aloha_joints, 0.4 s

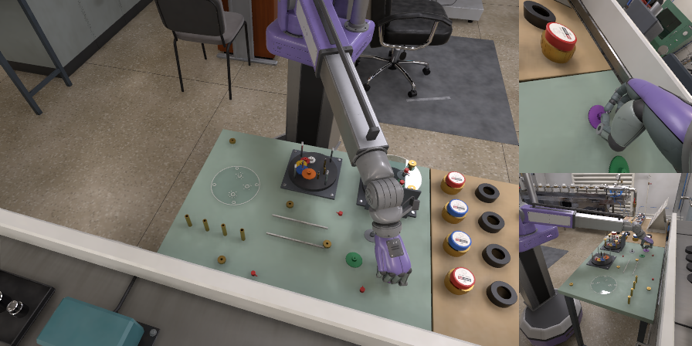R joints -42 80 301 3 -43 -6, 690 605 14, 0 0 -100, 70 72 0, 0, tips 18 38 103, 19 56 103, 6 34 83, -8 30 75, -17 31 66. Torso joints 706. Base. Camera 1145 536 852, -52 -37 -77, -54 84 -4
[-0.731, 1.391, 0.301, 0.056, -0.745, -0.097, 0.00, 0.018, 0.038, 0.103, 0.019, 0.056, 0.103, 0.006, 0.034, 0.083, -0.008, 0.030, 0.075, -0.017, 0.031, 0.066, 0.706, 0.000, 0.000, 0.000]

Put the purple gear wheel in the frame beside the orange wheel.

[-0.731, 1.406, 0.299, 0.055, -0.760, -0.096, 0.00, 0.018, 0.040, 0.102, 0.020, 0.052, 0.102, 0.006, 0.033, 0.078, -0.008, 0.029, 0.068, -0.016, 0.031, 0.062, 0.706, 0.000, 0.000, 0.000]
